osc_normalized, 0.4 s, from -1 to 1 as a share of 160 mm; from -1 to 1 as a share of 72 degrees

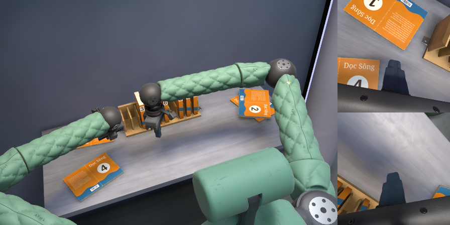R 651 63 130, -1 -3 -100, -81 59 -1, 0. L 747 262 106, 49 12 -87, 25 -97 1, 0. Base. Camera -277 253 1067, 73 -19 -66, -32 -95 -8

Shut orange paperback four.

[-0.241, 0.631, -0.107, -0.007, 0.008, -0.161, 1.00, -0.077, 0.730, -0.110, -0.082, 0.267, 0.081, 1.00, 0.000, 0.000, 0.000]
